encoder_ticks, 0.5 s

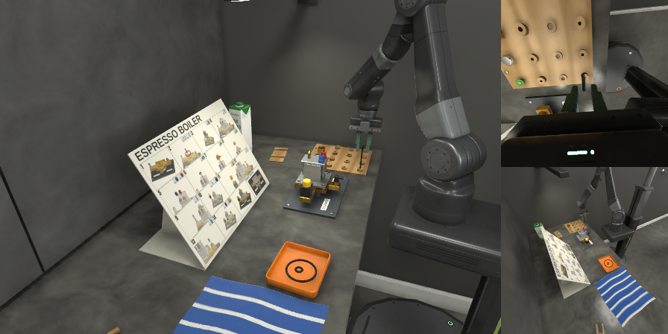R joints 32 32 105 7 48 45, 351 -238 100, -2 12 -99, -99 -14 0, 24. Torso joints 480. Base. Camera 83 992 664, 47 -75 -46, -86 -51 -4
2416,2416,3242,2126,2589,2556,24,480,0,0,2048

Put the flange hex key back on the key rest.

2441,2425,3134,2181,2795,2304,24,480,0,0,2048
